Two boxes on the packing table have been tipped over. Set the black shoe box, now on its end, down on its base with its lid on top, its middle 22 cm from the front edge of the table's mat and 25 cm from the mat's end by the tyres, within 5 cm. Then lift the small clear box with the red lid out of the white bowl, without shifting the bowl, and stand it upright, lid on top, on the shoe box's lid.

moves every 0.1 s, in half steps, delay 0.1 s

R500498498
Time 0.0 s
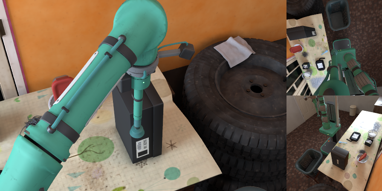C549 R503686385500600500539500408040e452652315

R502506502502502502500
R501518510504504506500
R503538520505508512500
R504556530507514516500
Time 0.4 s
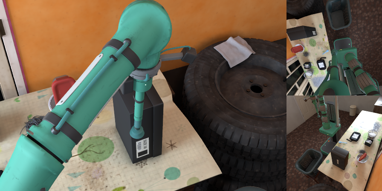C549 R503689387497600502537503407040e452652315

R505574540511518523500
R507590551514522529500
R508598557516524533500
R508598559516526533500
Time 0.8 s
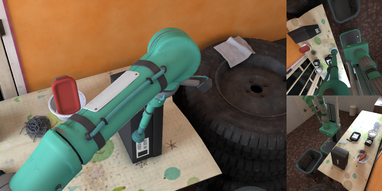C549 R504708397478597511521516404040e455652319

R508598559516526533500
R510600559518528535500
R514598559520528535500
R514598557520530537500
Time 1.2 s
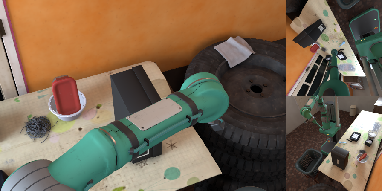C549 R506730410457586528495529404040e464654326

R515596553518530537500
R517594551518530537500
R517590549520530537500
R515588547520530537500
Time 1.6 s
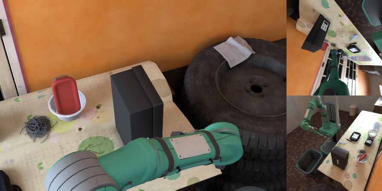C549 R510752423443565549465534413040e480659335

R515586545520532535500
R515586543518532535500
R515584543518530537500
R515584545520530537500
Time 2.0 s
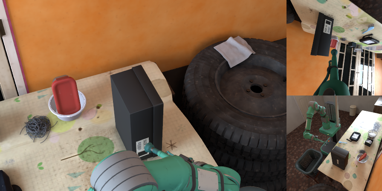C549 R514771433441541570437530429040e497671343

R513584547520532537500
R513582551518532537500
R511576553516528535500
R507566551514526529500
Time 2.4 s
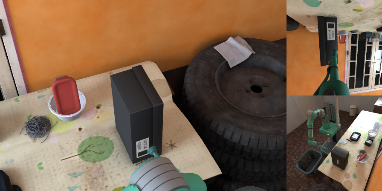C549 R517790444450514585416516448040e515691353

R503552540513522523500
R502534528509514515500
R501516516505508508500
hold
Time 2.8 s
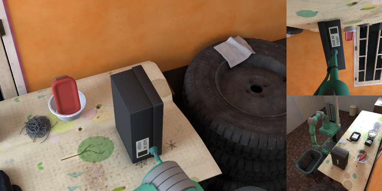C549 R518801452460501591409505460040e522709363

hold
R498496498
R498498498
hold
hold
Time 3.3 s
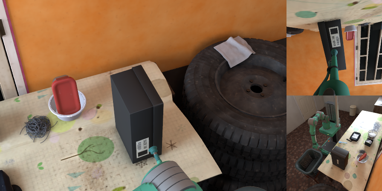C549 R518801452461500592408505461040e522711364

R498494498
hold
hold
R498498500
R493496508
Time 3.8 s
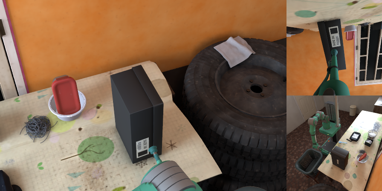C549 R518801452461500592408505461040e521710363

R489496517
R484494531
R479492541
R479494539
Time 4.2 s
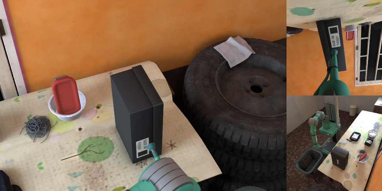C549 R516800456461500592408505461040e520710366

R484496531
R489496521
R493496514
R496496506
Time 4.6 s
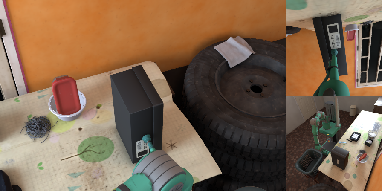C549 R512800464461500592408505461040e516710371

hold
hold
R500498498500500500460
hold
hold
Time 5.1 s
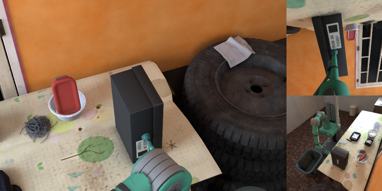C549 R512800465461500592408505461040e516710371

hold
hold
hold
R498498500
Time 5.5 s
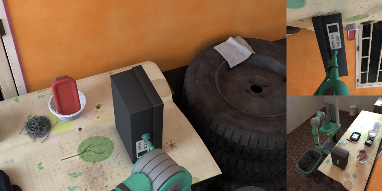C549 R512800465461500592408505461000e516710371

hold
hold
hold
hold
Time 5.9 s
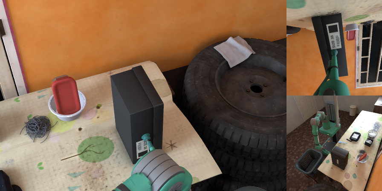C549 R512800464461500592408505461000e516710371

R498500504
hold
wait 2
R498488502500500496500
R496476504503500492500
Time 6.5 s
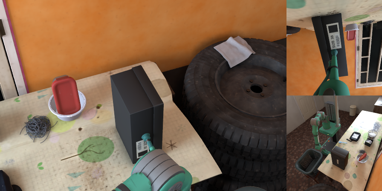C549 R512800465461500592408505461000e516710371

R498470502507500482500
R498474498514500473500
R500482496518500465500
R500490494519500461500
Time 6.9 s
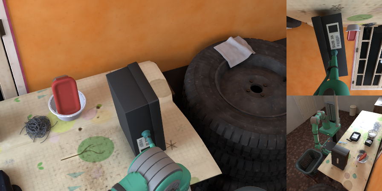C549 R512795465461500592410519462000e514705370

R501498490519500457500
R499506488519500457500
R501514488519500457500
R501520486519500455500
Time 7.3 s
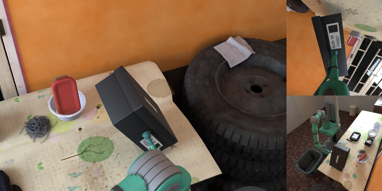C549 R512794462461500592421552467000e514705368

R501526486519500455500
R501530486519500457500
R501538486519500457500
R501542486519500457500
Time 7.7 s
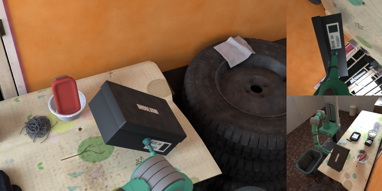C549 R513800459461500592444580477000e516710367

R501546488519500457500e520538503
R501550490519500455500e522540505
R501556492517502457500
R500558494517502461500
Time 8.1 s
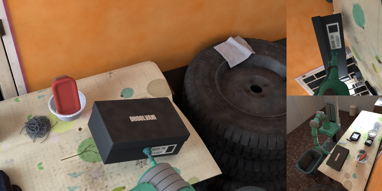C549 R514811456461500592475596490000e520719367

R500552498512500469500
R498546500507500480500
R498532500505502490500
R498520500
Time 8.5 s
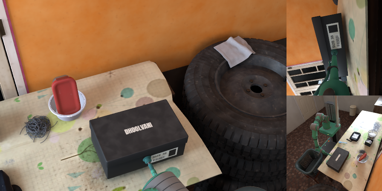C549 R514823455461500592498600499000e522730368

R498508502
R498502502
hold
hold
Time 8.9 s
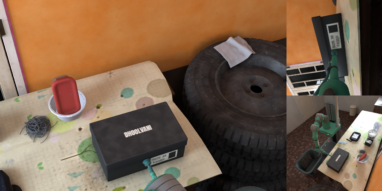C549 R514826455462500592499600500000e522733369

R498498500500498498530
hold
hold
hold
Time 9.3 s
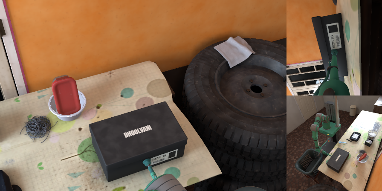C549 R514826455461500592500600500040e522733369

hold
hold
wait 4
R500498496
hold
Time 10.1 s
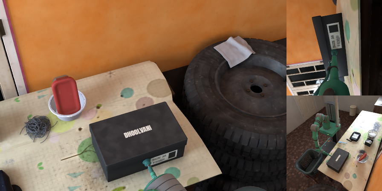C549 R514826455461500592500600500040e522733369

hold
hold
R505492486
R510484471496500500500
R507464456490500497500
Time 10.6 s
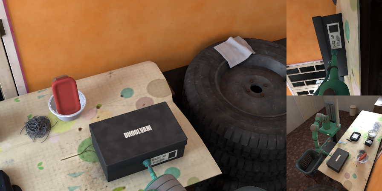C549 R514825454461500592500600500040e523733368

R497444452488500493500
R485436461486500493500
R474434474486498495500
R469432482486498493500
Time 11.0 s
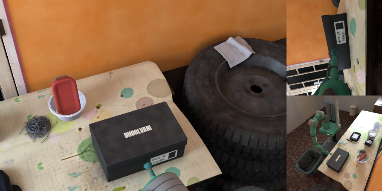C549 R514815445462510592504600491040e521715360

R460432493486498493500
R448432505486498495500
R435438518486498495500
R421458543490498495500
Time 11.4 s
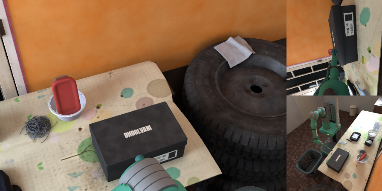C549 R505801443463522590508598480040e507693355

R412478566494498498500
R409492578
R411498580500498500500
R410502582
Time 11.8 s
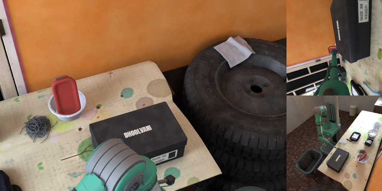C549 R486795457463528589511596475040e491684361

R410502582500500500500
R411502580
R410500582
R410500582500500498500
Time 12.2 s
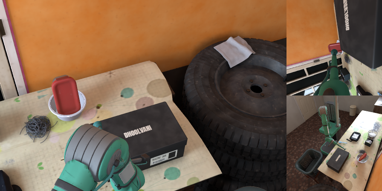C549 R466796475462528588511596474040e479686372

R412502582498500498500
R420512585
R430522586
R449530579
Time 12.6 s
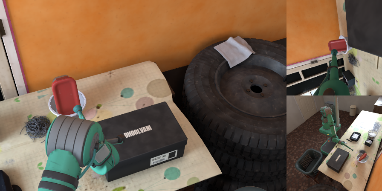C549 R447797494462529588512596473040e466690381

R466532568
R481526549
R490516529
R495506512
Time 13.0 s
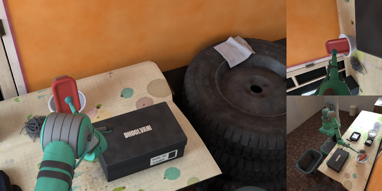C549 R438804510462529588512596473040e461700391

hold
hold
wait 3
R502496498
R504496498
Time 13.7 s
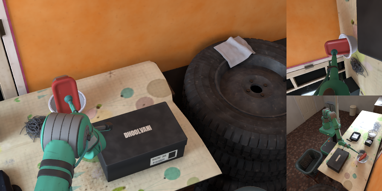C549 R437805511462529588512596473040e461702392

hold
hold
R498498500
R495500508
R493504520500502500500
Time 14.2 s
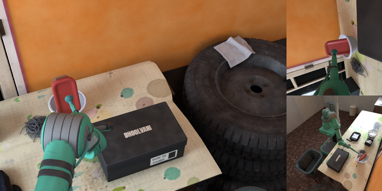C549 R437805511462529588512596473040e461702392

R488508531
R483512539
R485508539500502500500
R488508531
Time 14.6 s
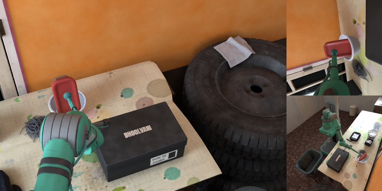C549 R434807518463529588512596473040e459706396

R491504521
R493502514
R497498508
hold
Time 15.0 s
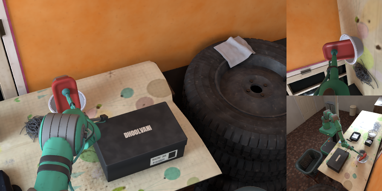C549 R432809524464530588512596473040e457709399

hold
R500498496500500500460
hold
R500498498
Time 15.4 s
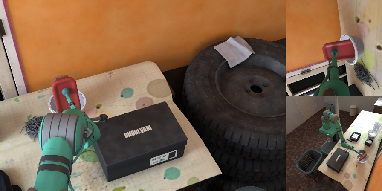C549 R432809524464530588512596473040e457709399

Re498494506
hold
hold
hold
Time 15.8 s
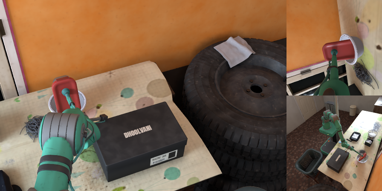C549 R432809524464530588512596473000e457709399

hold
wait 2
R500498504
R498500504
hold
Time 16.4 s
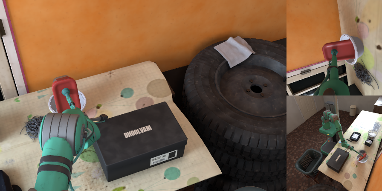C549 R432809524464529588512596473000e457709399

R500500502
hold
hold
hold
R500488500
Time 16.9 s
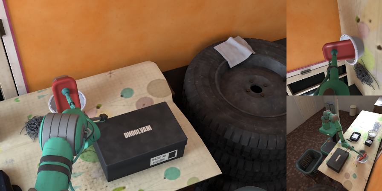C549 R432809524464529588512596473000e457710399

R500472500
R500456502
R498444502
R500426500
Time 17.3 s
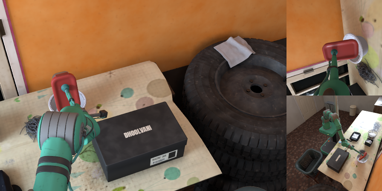C549 R432802525464529589511596473000e457706398

R502412498498498496500
R513412491495490490500
R525422482493482484500
R535444478491478481500
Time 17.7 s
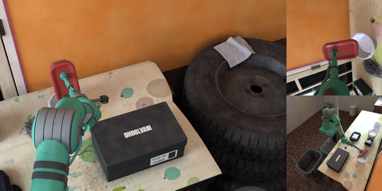C549 R434784523461533586518594472000e458693390

R536468476489478479500
R534482476491476477500
R534484476491476477500
R536486474489476477500
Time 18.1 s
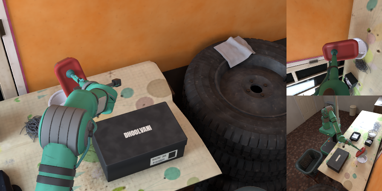C549 R442776517454545576538588471000e464684384

R536486474489476477500
R536488474489476477500
R538490472490476475500
R540490471490474475500
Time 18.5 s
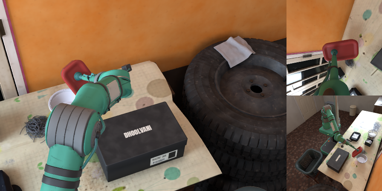C549 R450773511450559564557578473000e468680382

R542490469488472473500
R548492465486470471500
R553494461486466467500
R557500458486464465500
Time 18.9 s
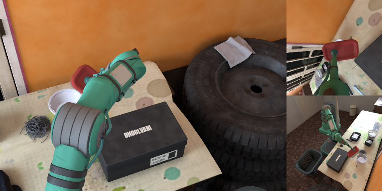C549 R461771503452574547577561482000e472679381

R559504454484464465500
R561510452484464465500
R565512452484464465500
R565516452484464465500
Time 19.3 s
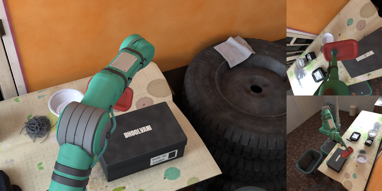C549 R475773492464589526593538500000e474681383

R565520450484462465500
R566522448484462463500
R563524450484464465500
R561528452486464465500
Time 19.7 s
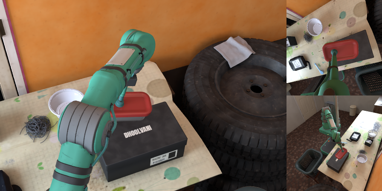C549 R490777481484598509596514523000e474683385

R548542463488470473500
R525554480493484486500
R509558493496494494500
R502540498
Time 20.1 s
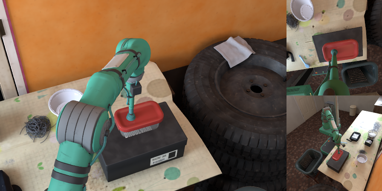C549 R498786475499600500592501538000e474684386

R500526498
R500520498
R500514500
hold
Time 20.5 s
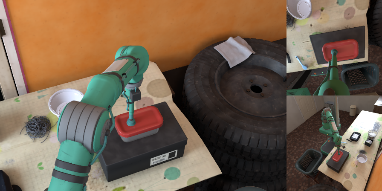C549 R499793474500600500592500539000e474685387

hold
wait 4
R502500498
hold
hold
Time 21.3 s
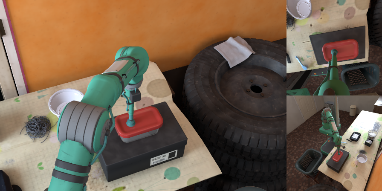C549 R498794474500600500592500539000e474685387

R502498500
hold
R502500500500500500530
hold
hold
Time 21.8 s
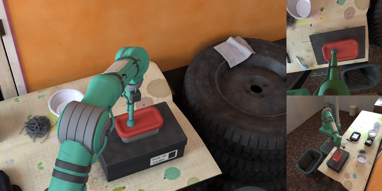C549 R499794474500600500592500539000e474685387

hold
hold
hold
R500494498
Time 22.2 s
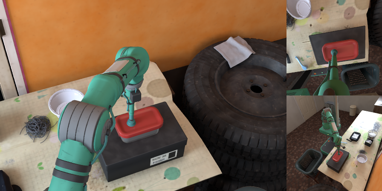C549 R499794475500600500592500539040e474685387

R500486498
R500472498
R500452496
R503436492
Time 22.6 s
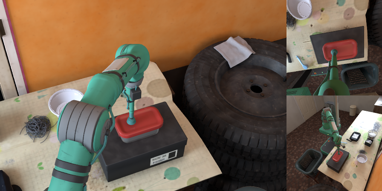C549 R499791475500600500592500539040e474685387

R507422482
R510416475
R510420473
R508434474
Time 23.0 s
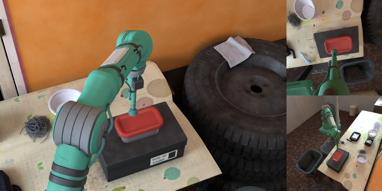C549 R501773471500600501592500539040e473679381

R505452482
R505468488
R503482492
hold
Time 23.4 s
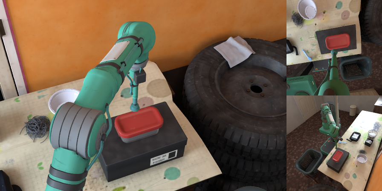C549 R502765468500600500592500539040e473675377

R500498498
hold
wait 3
R498496496
hold
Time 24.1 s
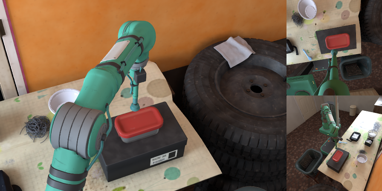C549 R502764468500600500592500539040e473675377

hold
hold
hold
hold
